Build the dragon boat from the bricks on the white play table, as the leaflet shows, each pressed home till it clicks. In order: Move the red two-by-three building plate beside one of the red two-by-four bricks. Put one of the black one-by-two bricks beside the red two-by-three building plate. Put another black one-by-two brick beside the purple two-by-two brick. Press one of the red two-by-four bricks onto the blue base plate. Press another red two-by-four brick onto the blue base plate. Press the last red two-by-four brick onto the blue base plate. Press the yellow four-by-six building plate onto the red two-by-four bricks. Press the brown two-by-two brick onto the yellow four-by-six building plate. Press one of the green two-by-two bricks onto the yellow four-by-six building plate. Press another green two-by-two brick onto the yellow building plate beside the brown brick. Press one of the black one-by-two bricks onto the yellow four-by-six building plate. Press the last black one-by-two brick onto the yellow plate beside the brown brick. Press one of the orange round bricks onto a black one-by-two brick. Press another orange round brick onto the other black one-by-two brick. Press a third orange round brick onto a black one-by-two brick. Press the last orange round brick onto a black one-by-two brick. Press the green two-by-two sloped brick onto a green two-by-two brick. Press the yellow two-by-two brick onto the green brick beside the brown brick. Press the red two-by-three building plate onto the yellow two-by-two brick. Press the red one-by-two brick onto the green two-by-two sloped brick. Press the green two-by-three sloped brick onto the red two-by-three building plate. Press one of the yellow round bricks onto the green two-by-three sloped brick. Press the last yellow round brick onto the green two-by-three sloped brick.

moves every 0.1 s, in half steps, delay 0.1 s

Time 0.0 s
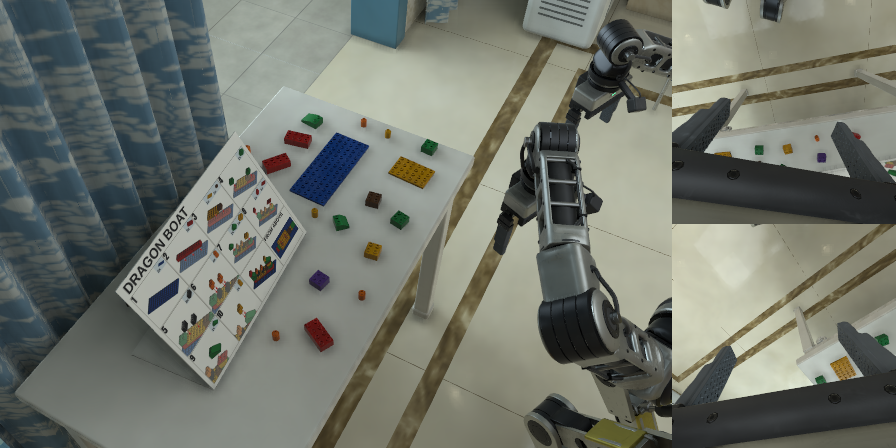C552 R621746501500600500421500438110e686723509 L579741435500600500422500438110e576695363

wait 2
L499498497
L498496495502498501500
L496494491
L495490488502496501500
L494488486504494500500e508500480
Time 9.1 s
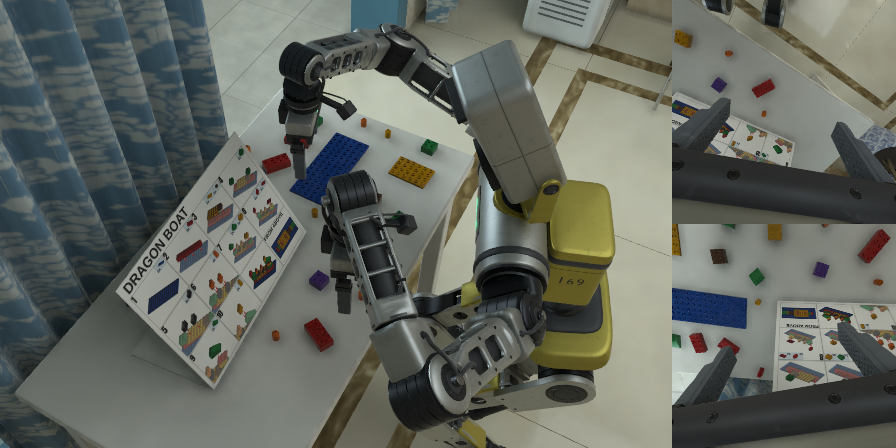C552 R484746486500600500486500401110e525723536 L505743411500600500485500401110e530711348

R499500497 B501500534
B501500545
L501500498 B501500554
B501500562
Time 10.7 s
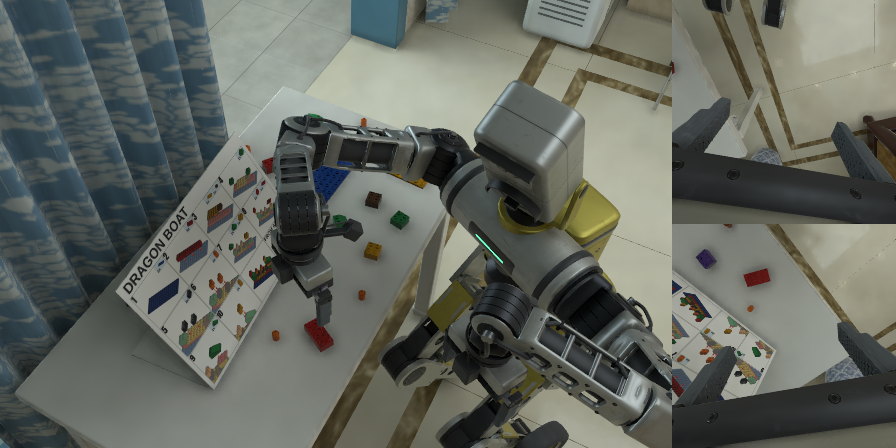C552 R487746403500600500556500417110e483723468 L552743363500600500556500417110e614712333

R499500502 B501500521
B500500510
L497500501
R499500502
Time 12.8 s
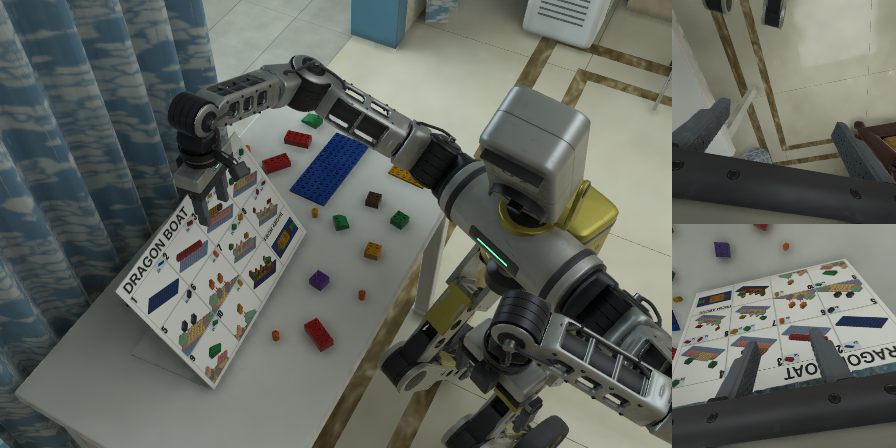C552 R440742454502600492452494412054e483717507 L555743361500600500559500420110e618711334

R431498597498550495500
R435510599500550496500
R441530600500546496500
R450550596500542496500
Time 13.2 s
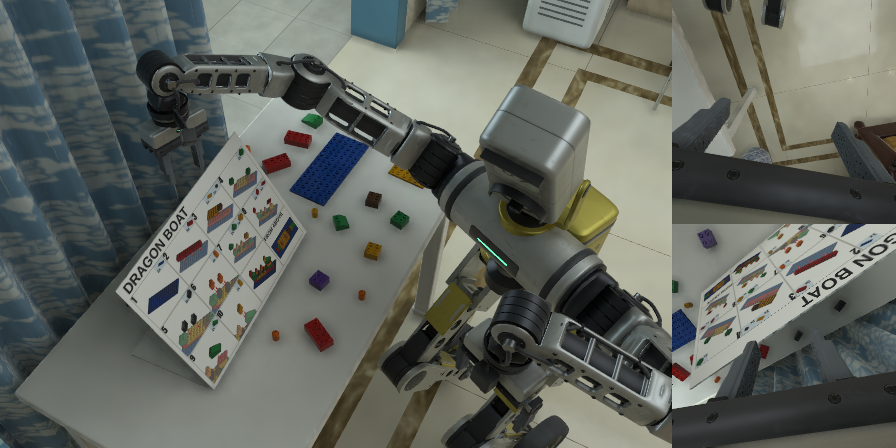C552 R427742473503599489425495434054e483719507 L555743361500600500559500420110e618711334

R462570591499536497500
R474584581499530497500
R486596571499526497500
R493604562501522498500
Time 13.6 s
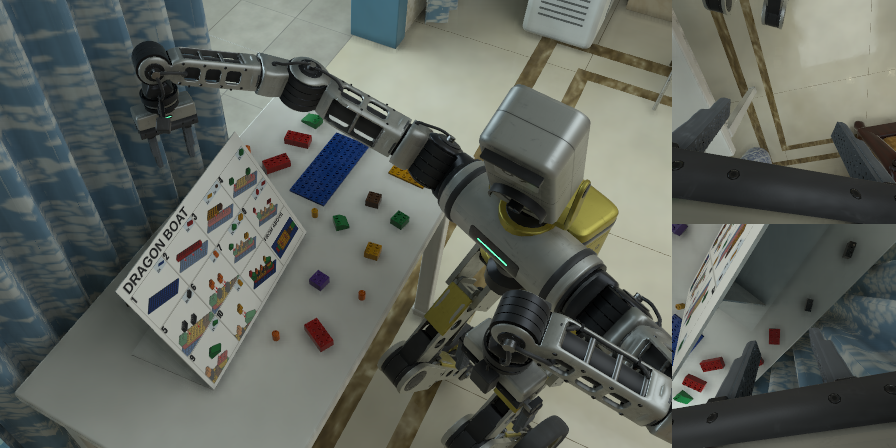C552 R418759494503599487409498459053e483729518 L555743361500600500559500420110e618711334

R499608554501518498500
R505610547499514497500
R508612540498512499500
R511610535500510500500
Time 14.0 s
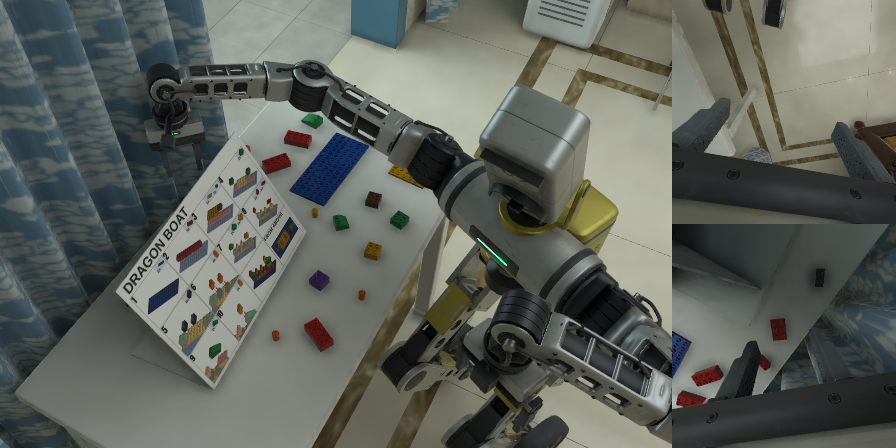C552 R418779505503599487405499470053e485738526 L555743361500600500559500420110e618711334

R513600527500508500500
R511586522498508499500
R509568514
R505552507500502500500
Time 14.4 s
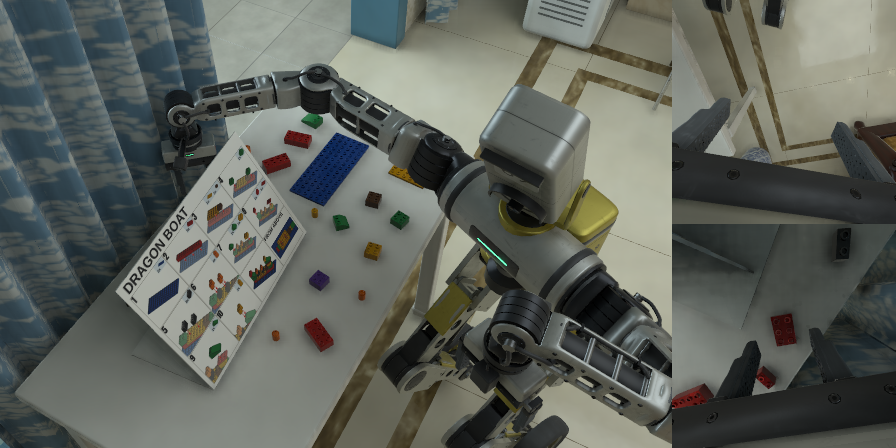C552 R420803511503599486403500478053e490747534 L555743361500600500559500420110e618711334

R503528504
hold
hold
hold
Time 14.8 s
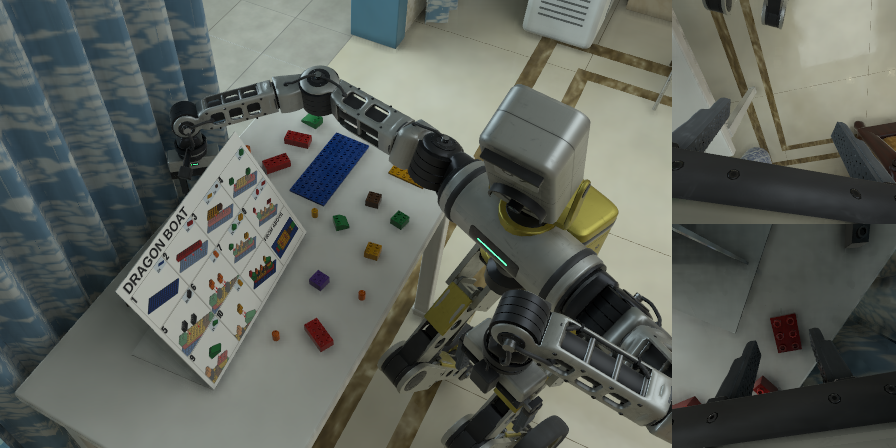C552 R421809512503599486402500478053e490747534 L555743361500600500559500420110e618711334

hold
R496520498500502500500
R497540496500504500500
R499540497501504498500e492500489
R498528499
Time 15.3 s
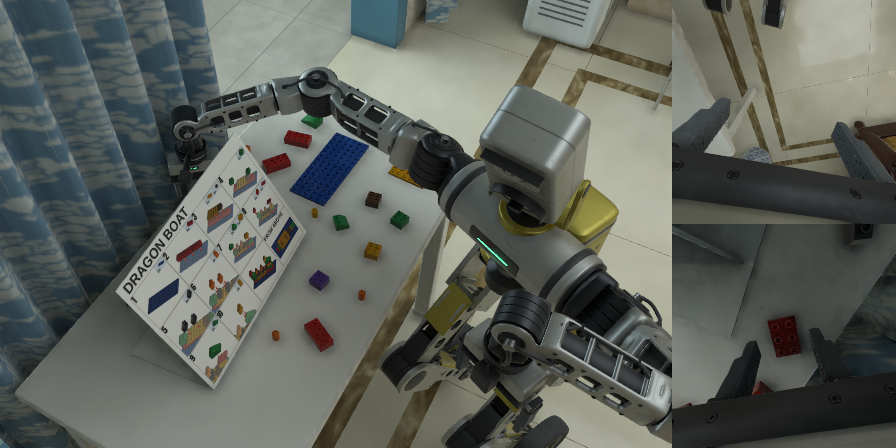C552 R421814512503599486402500480053e489748533 L555743361500600500559500420110e618711334

R498516499
R500510500
R500504500
hold
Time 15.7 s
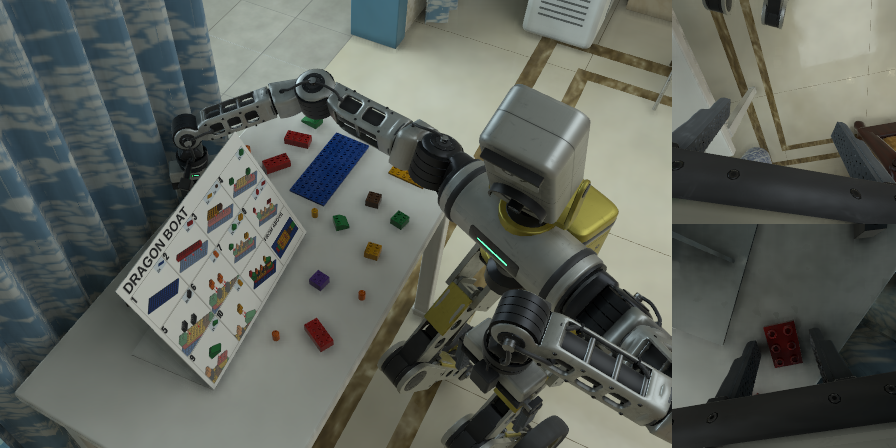C552 R420817512503599487402501480053e488748532 L555743361500600500559500420110e618711334

hold
R500500500500500500460
R500500500500500500460
R500500500500500500464
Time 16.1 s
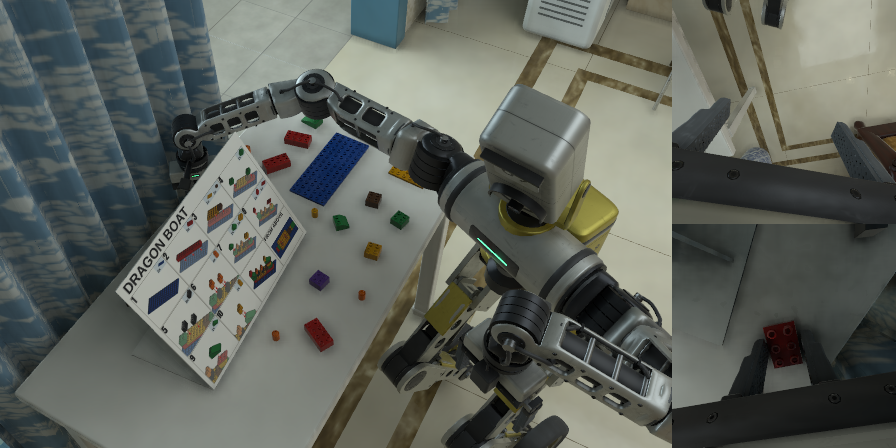C552 R420817512503599487402500480031e488748532 L555743361500600500559500420110e618711334

hold
R502496501
R504474502
R511450506500502500500
R536444521500508500500
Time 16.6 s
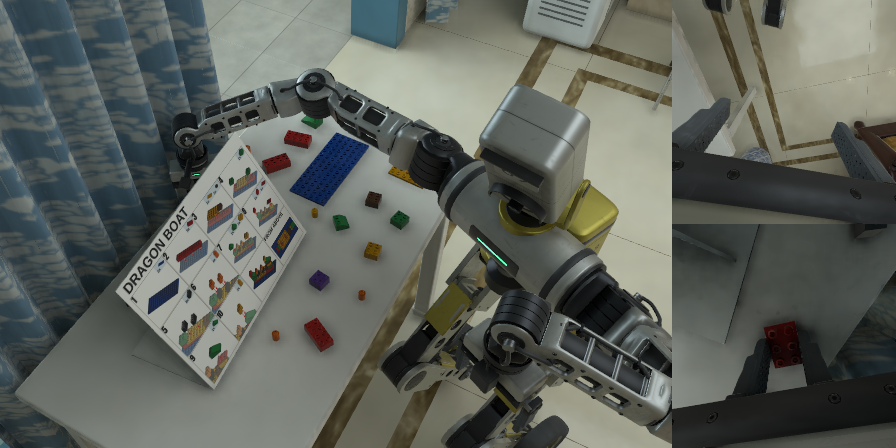C552 R421814512503599487402500480031e490747534 L555743361500600500559500420110e618711334

R561452538500518500500
R567470553500534500500
R563492553500546500500
R559522533500544500500e568546542
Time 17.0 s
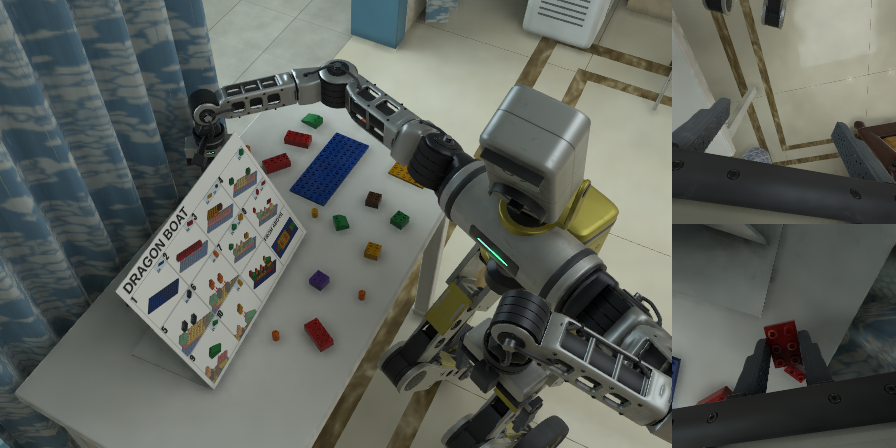C552 R431805519500599486400500495031e501752545 L555743361500600500559500420110e618711334

R560544511500532500500
R563546504498518499500
R568534508
R554528508
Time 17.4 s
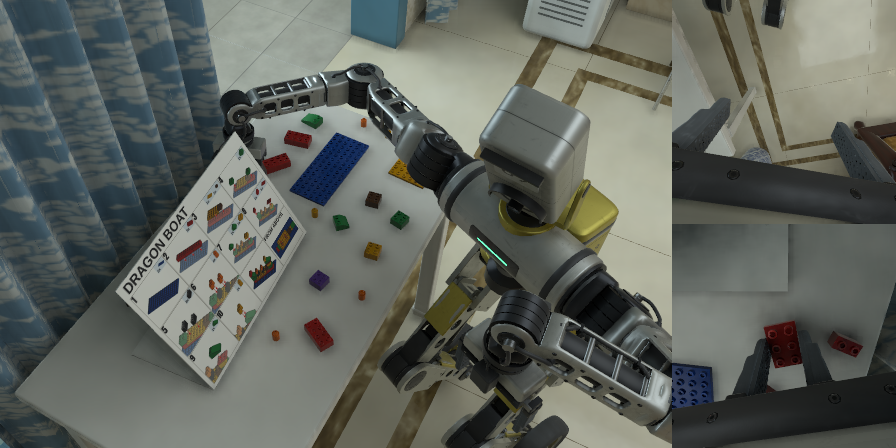C552 R447813524497599486402499520031e519762554 L555743361500600500559500420110e618711334

R536526505501500498500
R517516502
hold
hold
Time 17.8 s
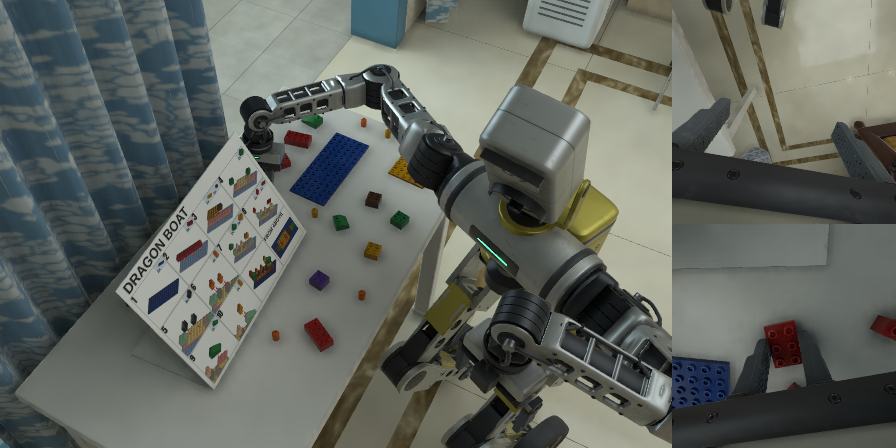C552 R453817525497599487402500520031e523764556 L555743361500600500559500420110e618711334

R500500500500500500522
hold
hold
hold
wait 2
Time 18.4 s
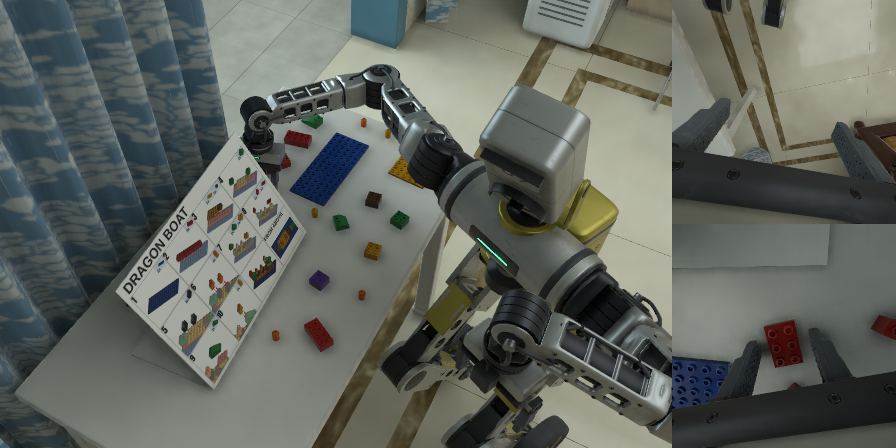C552 R453817525497599487402500520053e523764556 L555743361500600500559500420110e618711334

R498496499
R492474503494502503500e503510499
R480450508487504507500e501512498
R456436515472510515500e497512496
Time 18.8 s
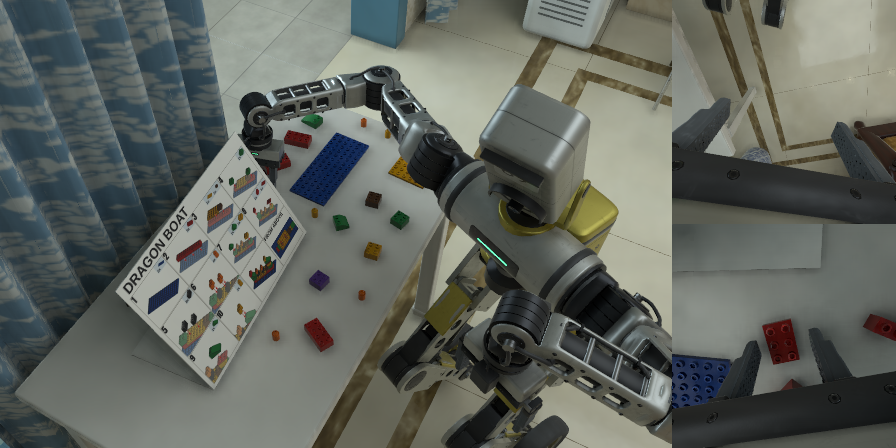C552 R452813526495599483402499521053e523764556 L555743361500600500559500420110e618711334

R432430519455514522500e489510494
R420430510442518524500e482512491
R419430496438518524500e475512487
R426432473438516524500e475512487
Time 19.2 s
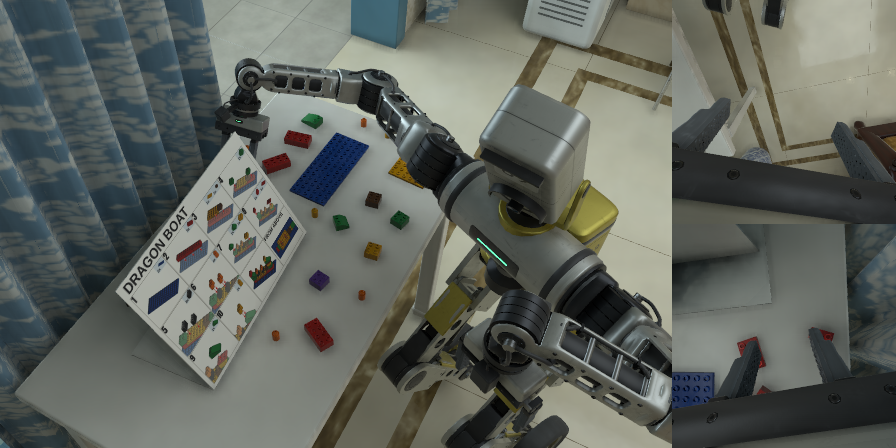C552 R435796528475581447407494535053e519767554 L555743361500600500559500420110e618711334

R435438455441516523500e481518488
R447450446448514518500
R459464445454510515500
R472488454465506511500
